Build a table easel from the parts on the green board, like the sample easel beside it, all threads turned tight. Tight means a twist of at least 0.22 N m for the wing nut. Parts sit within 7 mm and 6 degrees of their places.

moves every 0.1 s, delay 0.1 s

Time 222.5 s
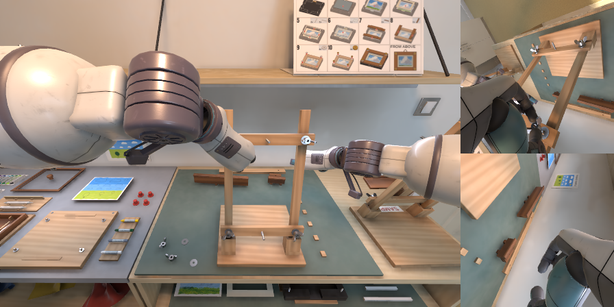C530 R582597401533554577407506536015t524534633i526583635m509554593e662535269 L505550349500526597423438516002t524459633i527427635m509445581e376526301 E500530

hold
hold
L500502507
L500503514
L500502511500501500500
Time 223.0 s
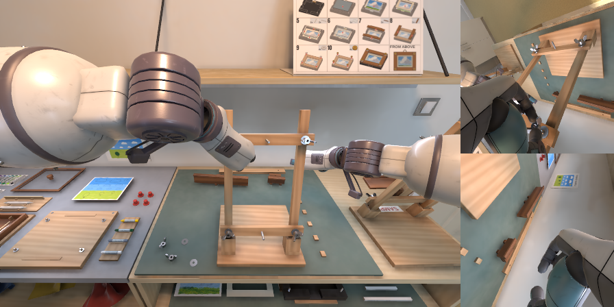C530 R582597401533554577407506536015t524534633i526583635m509554593e662536269 L505551351499526597423438516002t524459633i527427635m509445581e376526301 E500530

L500500504
hold
hold
hold
hold
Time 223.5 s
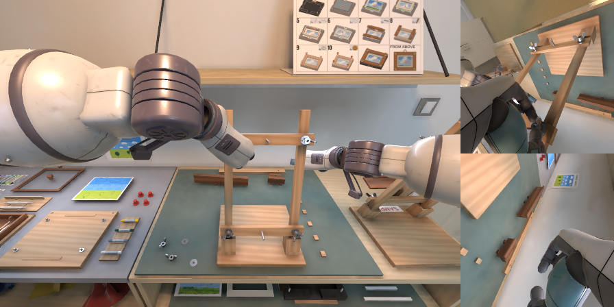C530 R582597401533554577407506536015t524534633i526583635m509554593e662535269 L505551353500526597423438517002t524459633i527427635m509445581e376527301 E500530

L499501501
L499501501500499500500
L500500501
L501500501
L500501501
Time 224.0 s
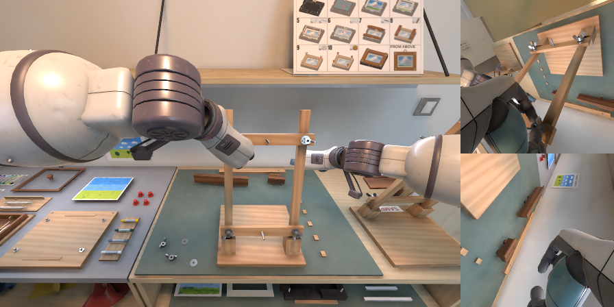C530 R582597401533554577407506536015t524534633i526583635m509554593e662535269 L505551354500526597423438516002t524459633i527427635m509445581e376527301 E500530

hold
L498500501
Lt501497499i501504499
L500499501
L501499501
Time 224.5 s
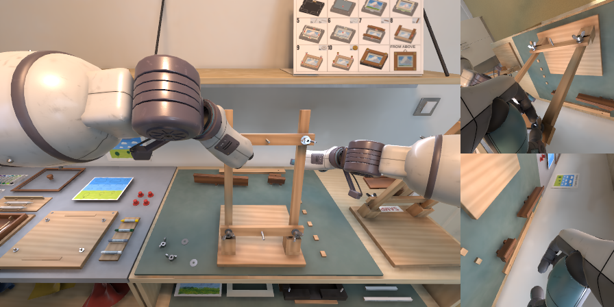C530 R582597401533554577407506536015t524534633i526583635m509554593e662535269 L504551354500526597423438516002t524459633i527428635m509445581e375527301 E500530

L502500501
hold
L500501500
L499501500
hold
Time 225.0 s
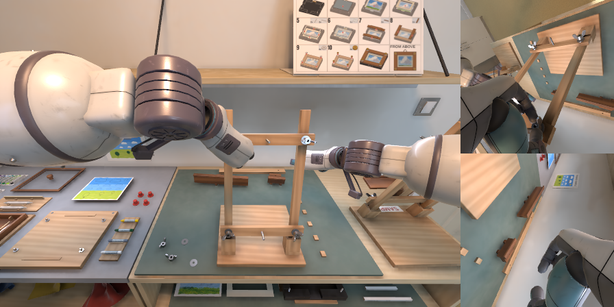C530 R582598401533554577407506536015t524534633i526583635m509554593e662535269 L505551354500526597423438516002t524459633i527428635m509445581e376527301 E500530

L500501501
hold
L500500501
L500500501
hold
L500500501
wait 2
L500501501500505516500
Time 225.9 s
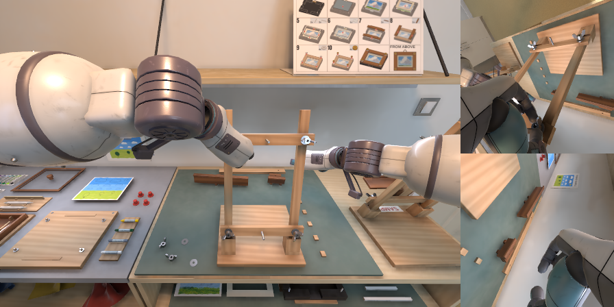C530 R582597401533554577407506536015t524534633i526583635m509554593e662536269 L505551355500526597423438516002t524459633i527428635m509445581e376527301 E500530

L500502501500509533500
L502502501499510541500e538451515
L502502501499509539500
L501501501499506525500
L500500501499502510500
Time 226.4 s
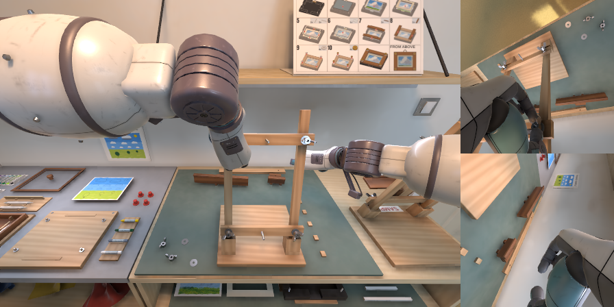C530 R582598401533554577407506536015t524534633i526583635m509554593e662536269 L505552355501525597471407524002t525459633i527428635m509445581e390509307 E500530

L498500501
hold
Lt500497499i500503498
Lt500499500i500501500
L501500501t500501500i500499500
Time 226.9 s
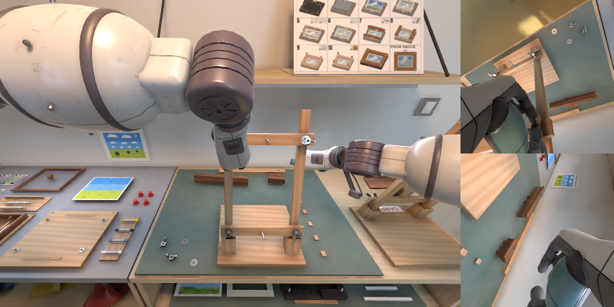C530 R582597401533554577407506536015t524534633i526583635m509554593e662535269 L505552355500526597475406525002t525459633i527428635m509445581e392508307 E500530

hold
Lt500501500i500499500
Lt500501500i500499500
Lt500503500i500497500
Lt500507500i499492500m500501503
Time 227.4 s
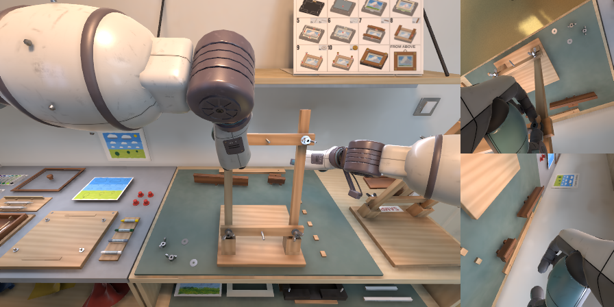C530 R582597401533554577407506536015t524534633i526583635m509554593e662535269 L505552355500526597475406525005t525460633i527426636m509445581e392508307 E500530

Li499491499m500501507
Lt500504500i499494500m500500507
Lm500500508
hold
L501500498m500500504
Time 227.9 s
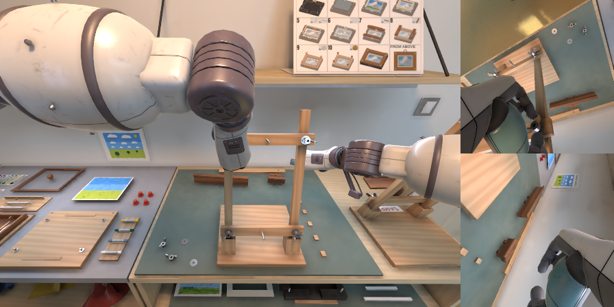C530 R582597401533554577407506536015t524534633i526583635m509554593e662535269 L505552355500526597475406525015t525467633i526417635m509446591e392508307 E500530

L500498489
L500494478
L500492472m500500501
L500492473
L500496483
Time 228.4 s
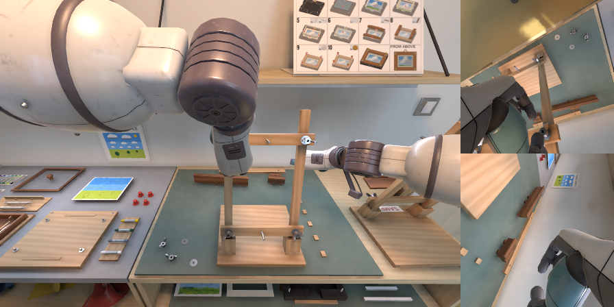C530 R582597401533554577407506536015t524534633i526583635m509554593e662535269 L505550346500526597475406525015t525467633i526417635m509446593e392506307 E500530

L500499494
hold
hold
hold
Rt501498504i500504506m499500504
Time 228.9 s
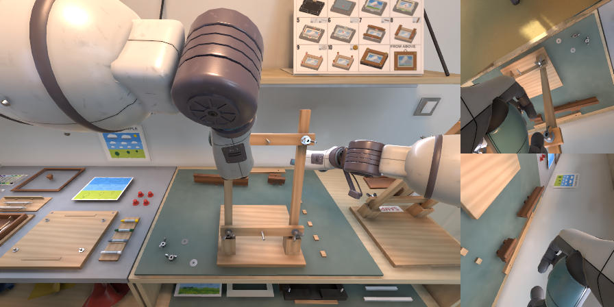C530 R582598401533554577407506536015t524534633i526583635m509554593e662535268 L505549343500526597475406525015t525467633i526417635m509446593e392505306 E500530

Rt501486514i500517516m498505524
Rt501470520i502534519m498531551
Rt499461515i505538511m500560554
Rt498469505i507527502m502569536
Rt497482499i506509500m502542512
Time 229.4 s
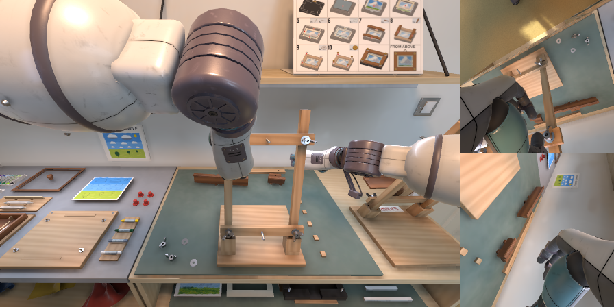C530 R582597401533554577407506536089t524499654i528622655m507595650e662535269 L505549343500526597475406525015t525467633i526417635m509446593e392505306 E500530

Rt498491498i504504499m501523501
hold
Rt499502501i501501500m500501500
R498502504500501502500t500505501i500494500m500496499 L494504499498499499500
R495504509499503506500t500504501i500494501m500496500 L484510496495497498500e484505492
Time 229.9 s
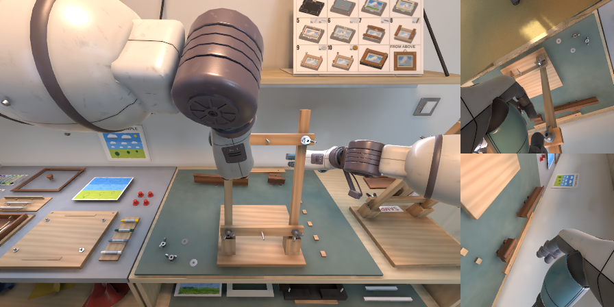C530 R582597401533554577407506536119t522488652i534629654m509627655e662535269 L504549343500526596475407525015t525467633i526417635m509446593e392505306 E500530

R493507516498506510500i500498500m501500500 L473517495491494497500
R492509522497508513500t500509502i500498501m500497500 L465522495488492495500
R491511524497508515500t500501500i500499500m500498500 L462527497488491494500
R492510524497509515500t500502501i500498500m500499500 L462530500489490495500
R492509521496509515500t500507502i500495501m500496501 L464533501490490495500e470524481
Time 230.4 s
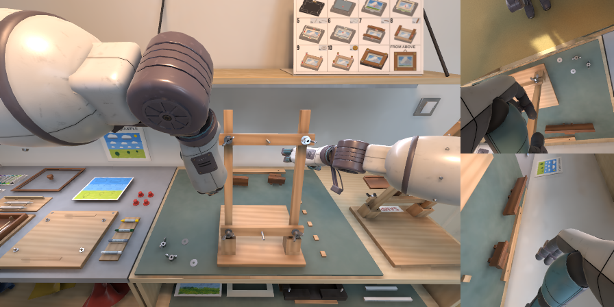C530 R578602411529565570413488548108t522494654i533622655m509623654e658541276 L488561340491543590464414537015t525467633i526417635m509446593e379513300 E500530

R491508518496509515500t500516503i500492502m500492501 L466535501491490495500e472523480
R489507515496509514500i500493501 L467535501493491496500e472522480
R488510512496510514500t500492497i500505498m500504499 L467537500494491496500
R486505512496510514500i500508498 L467534500495490495500
R486507510494509513500t500486497m500506499 L466536497496490496500
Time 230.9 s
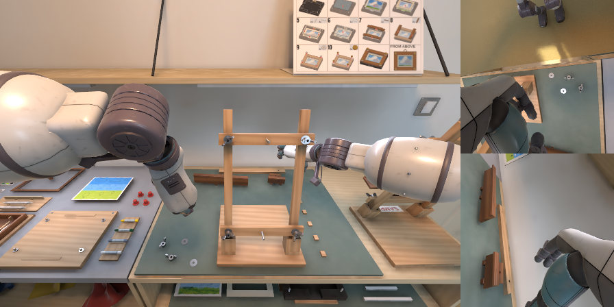C530 R572607419521578559429471564097t522502655i533619655m509620655e653548284 L470580340480556580450424541015t525467633i526417635m509446593e363526289 E500530

R485506509494510513500e489506512 L466536495497490496500
R484506508494510513500t500498500 L467536493497491496500
R483506508493510512500 L468533493498492496500
R484507508492510512500 L470531493499494497500
R483507509492511512500 L476523495500496498500
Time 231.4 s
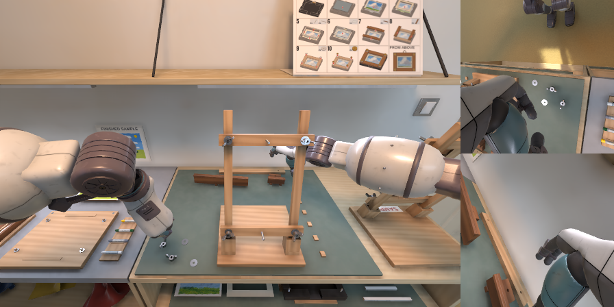C530 R563612423511588545450465579111t522492653i533623654m509623654e646553291 L452599337471562573438430535015t525467633i526417635m509446593e350538274 E500530

R484507510492511511500 L483517497
R483507511491510510500 L490510499500499500500
R483508513490510510500 L496504500
R484508515490511509500
R485509517489511508500e474500522
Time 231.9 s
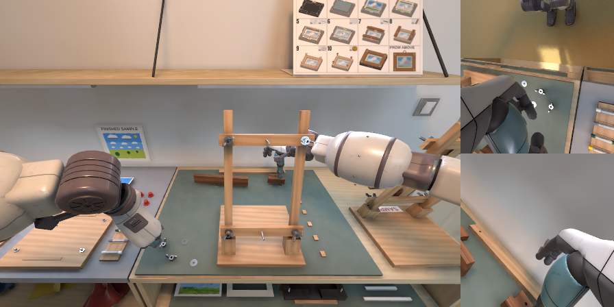C530 R554616429499596528473473592111t522492653i533623654m509623654e637556300 L445606336470562572436431533015t525467633i526417635m509446593e345543265 E500530

R485510520489511508500e470499523 Le499496502
R485512523488511507500
R486518522488510506500
R488524520489509505500
R492525514492507503500
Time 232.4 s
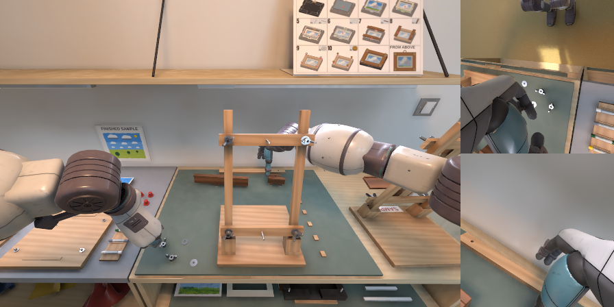C530 R546624438489599507494493600111t522492653i533623654m509623654e620558312 L445605336470562572436430533015t525467633i526417635m509446593e345542265 E500530

R496520508495504501500
R499513503498502500500
hold
hold
R499499500500500500500
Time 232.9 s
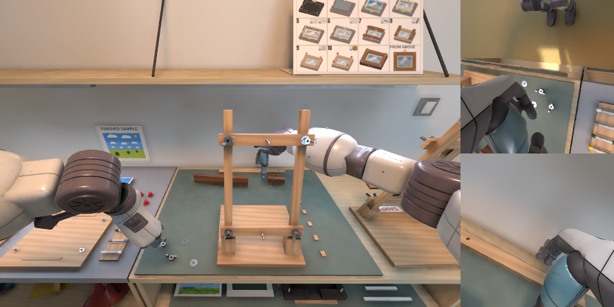C530 R544632441487599500500500600111t522492653i533623654m509623654e611562317 L445605336470562572436431533015t525467633i526417635m509446593e345542265 E500530

R499500500
hold
R500506500
R499515500e497504501
R499518500
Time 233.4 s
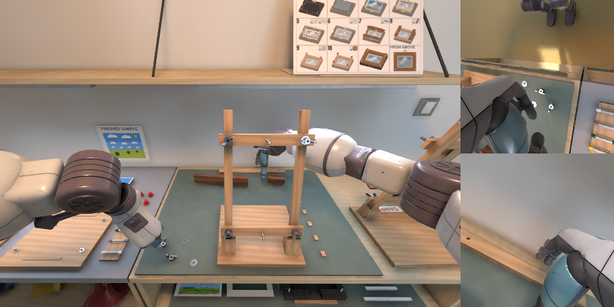C530 R543633441487599500500500600111t522492653i533623654m509623654e611562317 L445605336470562572436431533015t525467633i526417635m509446593e345542265 E500530

R499512501
R500507500
R500507499
hold
R500503500
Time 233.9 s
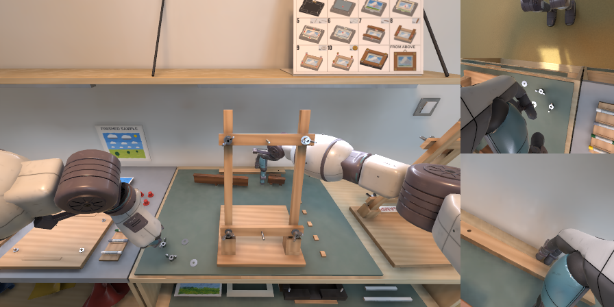C530 R543639441487599500500500600111t522492653i533623654m509623654e609565317 L445605336470562572436431533015t525467633i526417635m509446593e345542265 E500530

R500501498
R500501493
R500500490
R500500488
R500500490m500495501
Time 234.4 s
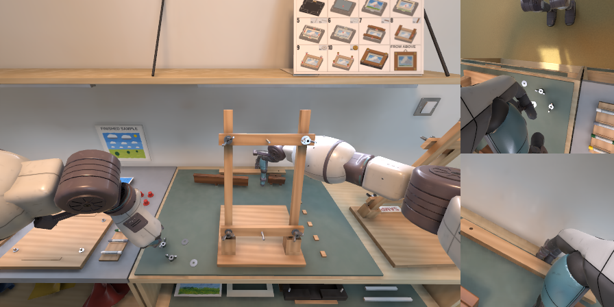C530 R543639437487599500500500600112t522492653i533624654m509625654e612565315 L445605336470562572436431533015t525467633i526417635m509446593e345542265 E500530

Ri500498501
R500500500
hold
Ri501500500m500499500
hold
Rt500502500m500498500
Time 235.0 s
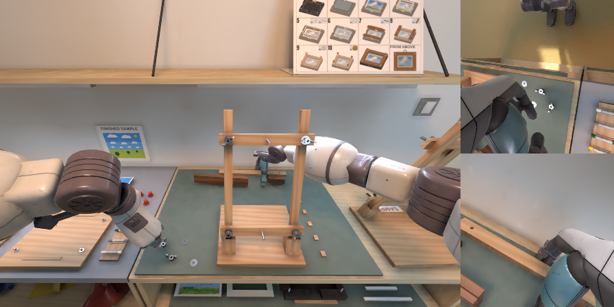C530 R543639437487599500500500600110t521492653i534623655m509622655e613565315 L445605336470562572436431533015t525467633i526417635m509446593e345542265 E500530

R500500501t500506500i500496500m500495500
R500500503t500509500i499492500m500492500
R500500504t500510500i499490500m500489500
R500501504t500510500i500503500m500488500
R500501503t500511500m500488500
R500500503t500511500m500488500
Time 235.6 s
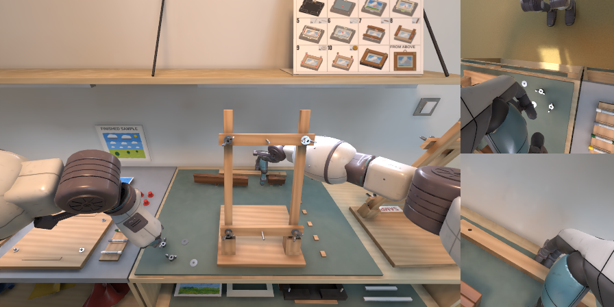C530 R543639438487599500500500600090t522504653i533616655m509613655e612565315 L445605336470562572436431533015t525467633i526417635m509446593e345542265 E500530

R500500503t500510500m500501500
R500501503t500509500i500501500m500505500
R500500503t500509500
R500500504t500508500i500501500m500504500
R500500504t500499499i500498500m500495499
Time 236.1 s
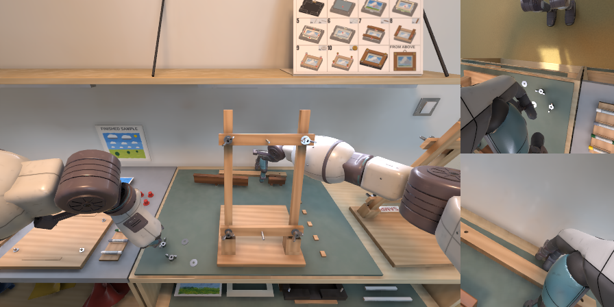C530 R543639440487599500500500600077t522519653i534623655m509610655e611566316 L445605336470562572436431533015t525467633i526417635m509446593e345542265 E500530

R500501504t500508498i499492501m500488499e497497501
R500500503t501521496i499485502m499482498
R500500503t502530493i499481501m499481497
R500500503t502526493i499483500m499484497
R500500504t502518494i499486498m500487497
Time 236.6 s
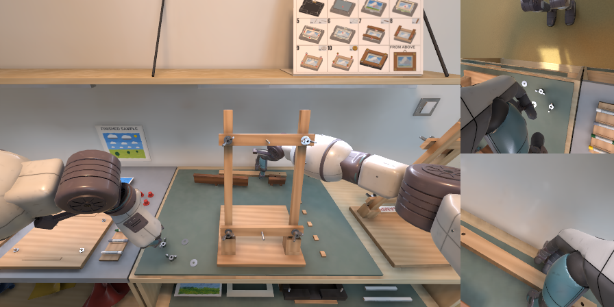C530 R543639442487599500500500600041t523540650i533609657m508594653e609565317 L445605336470562572436431533015t525467633i526417635m509446593e345542265 E500530

R500500504t501513496i500489497m500486497
R500502504t501513497i500490498m500485498
R500503504t500509499i500496499m500488499
R500503504t499505500i500501500m500492500
R500504504t499502501i501504501m500494500
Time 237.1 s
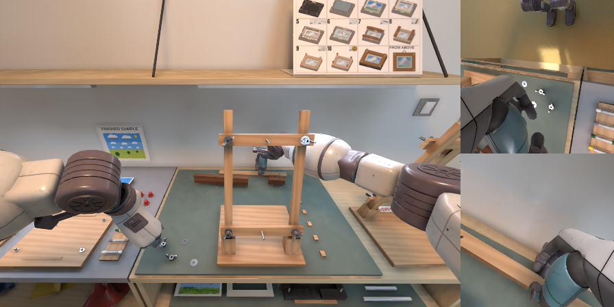C530 R543638444486599500500500600020t524547650i532590654m509585653e607565318 L445605336470562572436430533015t525467633i526417635m509446593e345542266 E500530

R500505505500501500500t499499501i501505501m500496500
R500506505t499498501i501504500m500498500
R500506504t499498501i500504500m500500501
Rt499498501i500503500m500502501
Rt499486501i500490500m500505501
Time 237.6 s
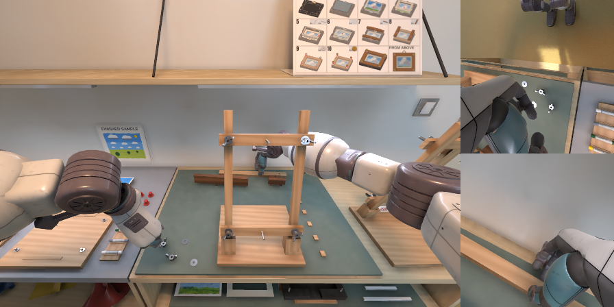C530 R543638445486599500501500600026t523542652i533596654m509581654e605565319 L445605336470562572436431533015t525467633i526417635m509446593e345542266 E500530

Rt499481501i500493500m500508500
Rt499477501i500495500m500508500
Rt498479501i500501500
R500502501t499494500
Rt500504500
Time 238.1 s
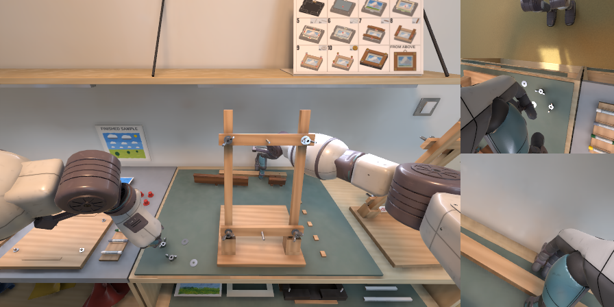C530 R543639445486599500501500600050t521520653i533590655m509590654e605566318 L445605336470562572436431533015t525467633i526417635m509446593e345542265 E500530

hold
Rt500505500 L500500500
R500501501
R501503503
Rt500501500
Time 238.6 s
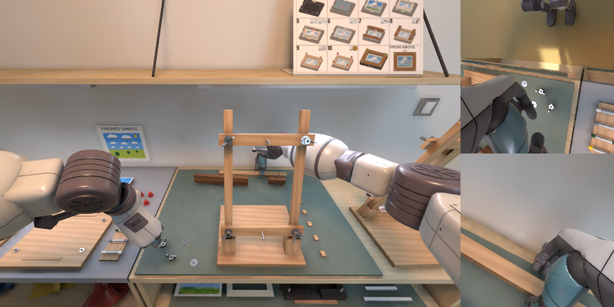C530 R543639446486599500501500600047t521524653i533591655m509591654e605566319 L445605336470562572436431533015t525467633i526417635m509446593e345542265 E500530

R500502501
Rm500503501
hold
Ri500499500m500501501
Rt500504500i500496500m500497501
Rt500505500i500495500
Ri500495500m500496500
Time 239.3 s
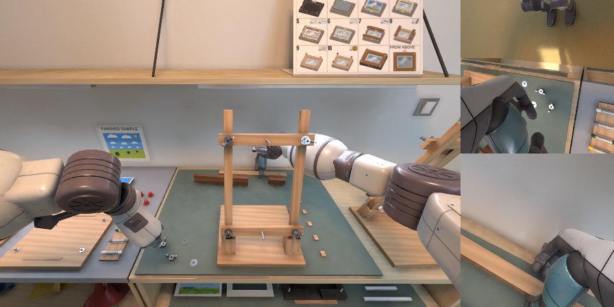C530 R543640446487599501501499600043t521526653i533589655m509588654e604566319 L445605336470562572436431533015t525467633i526417635m509446593e345542265 E500530

Rt500499500i500495500m500495500
Ri500495500m500495500
Rt500497500i500495500m500495500
Ri500495500m500495500
Ri500495500m500494500
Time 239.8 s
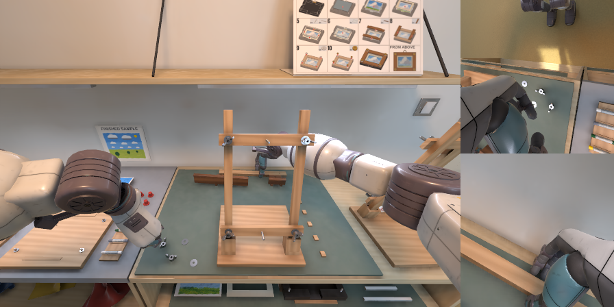C530 R543640447487599501501499600037t521526653i533581655m509585655e604566319 L445605336470562572436431533015t525467633i526417635m509446593e345542265 E500530

Ri500495500
Ri500499500m500494500
Rm500494499
Rm500493499
Rm500494499
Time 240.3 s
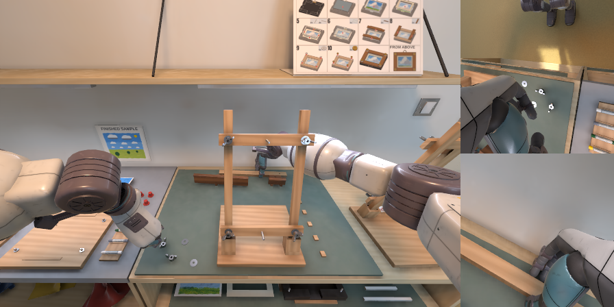C530 R543640447487599501501499600033t521525653i533578655m509580655e604566319 L445605336470562572436431533015t525467633i526417635m509446593e345542265 E500530

Rm500494500
Rm500495500
Rm500494500
Rm499497500
Rt501514498i499494498m499494497
Rt502527494i499488496m499489494
Rt504538489i498483494m499484491
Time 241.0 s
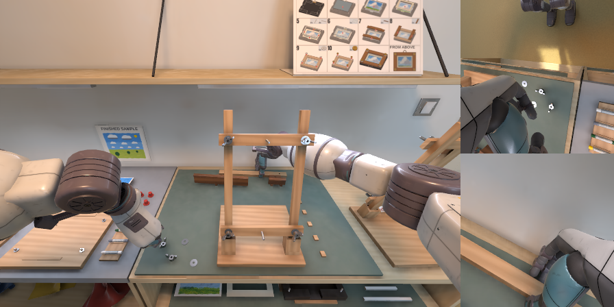C530 R543640447487599501501499600028t521527653i533576654m509575655e604566319 L445605336470562572436431533015t525467633i526417635m509446593e345542265 E500530

Rt503535489m498483492
Rt503535489i497484494m498482492
hold
hold
R500497500
R500490500
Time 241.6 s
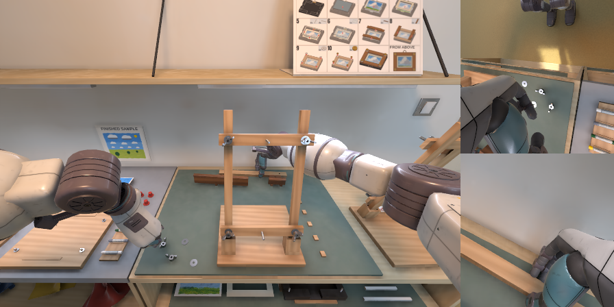C530 R543640446487599500501500600026t521529653i533576654m509575654e604566319 L445605336470562572436431533015t525467633i526417635m509446593e345542265 E500530

R500482500
R500478500
R500482499
R501487500i499489497m498479490
hold
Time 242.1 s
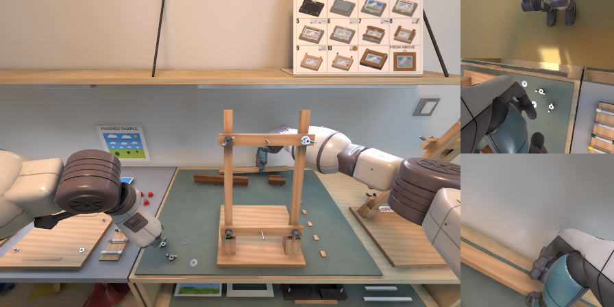C530 R543631446487599500501500600023t522531653i532572653m509576656e606563319 L445605336470562572436431533015t525467633i526417635m509446593e345542265 E500530

R500498501
hold
R500499499
R500499499
R501500500500499500500t502532490m500478488
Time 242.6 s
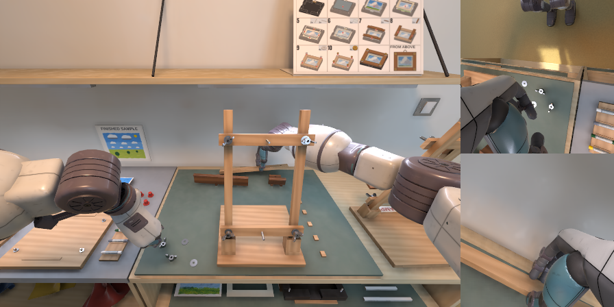C530 R543630446487599500501500600022t522531652i533572654m508576656e606562319 L445605336470562572436431533015t525467633i526417635m509446593e345542265 E500530

R504503502500497500500
R508505503500495500500
R511506503500494501500t502534489i498486494m496477489
R510506503500494501500t501528491i499492497m495471486
R506508502500496500500e499502500
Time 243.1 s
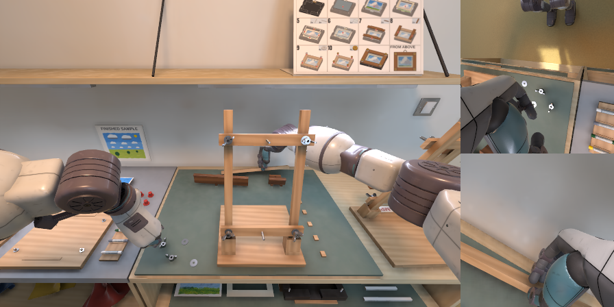C530 R547632447486599499493500600010t522539651i532562650m511578657e606564318 L445605336470562572436431533015t525467633i526417635m509446593e345542265 E500530

R502510501t504528490m498474488
R500510500
R500511499
R500514499t502519493i499495499m501491496
R500515502t502513495i499496499m501498500
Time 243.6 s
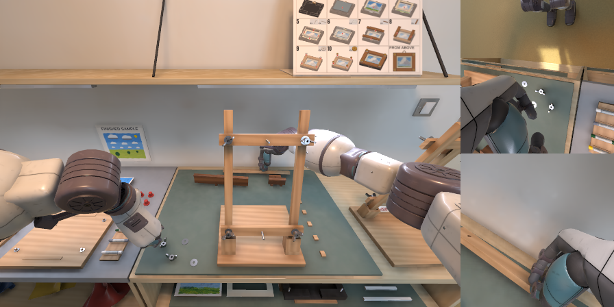C530 R548637448487599499491500600000t522550649i532562650m507556648e606565319 L445605336470562572436431533015t525467633i526417635m509446593e346542266 E500530

R500507502t502515495i499493499m500496500
Rt499493504i502508503m501508505
Rt499497504i502504503
Rt499498503i501502502
Rt498494502i500507502m501514504
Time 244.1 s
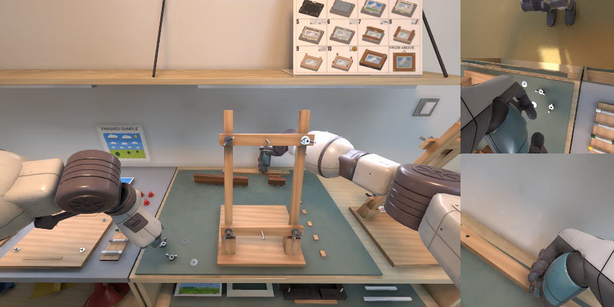C530 R548637448487599499491499600000t523550652i533565654m508560651e605566319 L445605336470562572436431533015t525467633i526417635m509446593e346542266 E500530

Rt498489502i501512501m501519504
Rt498483502i501514500m500521503
Rt498477502i500519500m500526503
Rt500486500i500524500m500530503
Rt500491499i499527500m500532503
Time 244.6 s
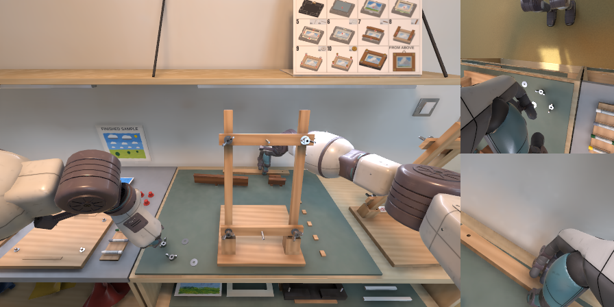C530 R548637448487599500491499600026t521532654i533578653m508577651e605566319 L445605336470562572436431533015t525467633i526417635m509446593e345542266 E500530

Ri499520500m500529503
Ri500501501m500514502
Ri501492501m501492501
Ri501490501m501484500
R500499498500501499500m501486500
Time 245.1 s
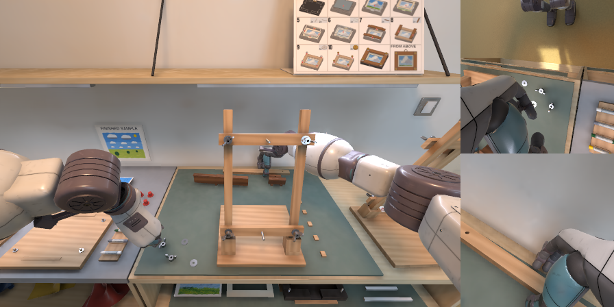C530 R548639447487599499491500600051t521526653i533594654m509601655e605567318 L445605336470562572436431533015t525467633i526417635m509446593e345542265 E500530

R500501499500502498500m500493500
R500501499500502497500
R500501498500502497500i500499500
R500500497500503497500
R500500497500503497500
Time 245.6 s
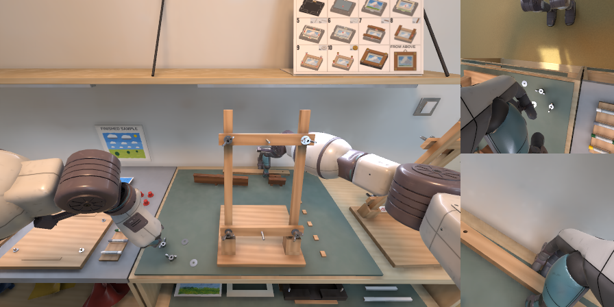C530 R548639447491600500495500600044t521526653i534591654m509590655e605566318 L445605336470562572436431533015t525467633i526417635m509446593e345542265 E500530

R500500497500503497500
R500501497500503497500
R500501498500502497500
R499501499500501498500
hold
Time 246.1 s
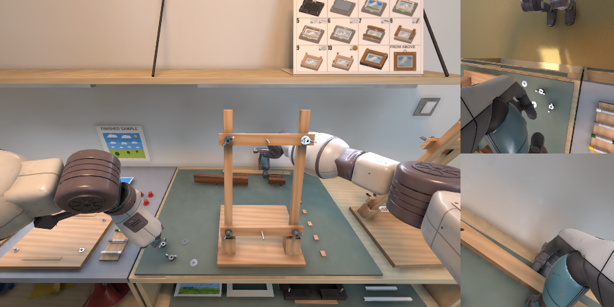C530 R548640445496600500499500600044t521526653i534591654m509590655e605565319 L445605336470562572436431533015t525467633i526417635m509446593e345542265 E500530

hold
hold
R498502501500502499500
R496504503500504497500
R496503503
R497502501500502499500t501500500
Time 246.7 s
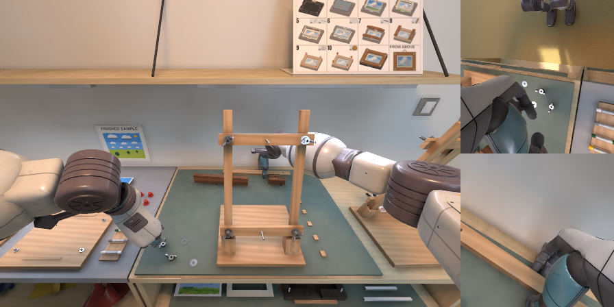C530 R547640446498600500502500600043t520526653i534590654m509589654e603564320 L445605336470562572436430533015t525467633i526417635m509446593e345542265 E500530

hold
Rm500501500
Rt501501500i500500501m500499500
Rt501504500i500496500m500495500
hold
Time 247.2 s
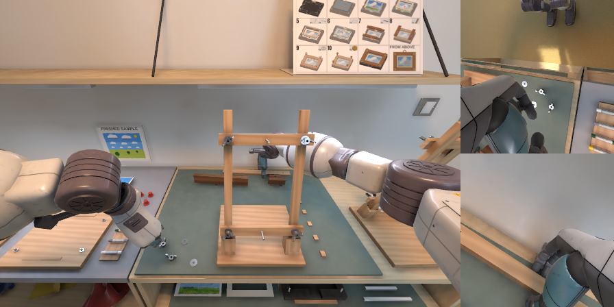C530 R547640446499600500504500600043t520526653i533589654m509590654e602564320 L445605336470562572436431533015t525467633i526417635m509446593e345542265 E500530

Rt501504500i500495500m500495500
Rt500504500i500495500m500495500
Ri500495500m500495500
R500503499t500503500i500494500m500501500
Rt500504501i500493500
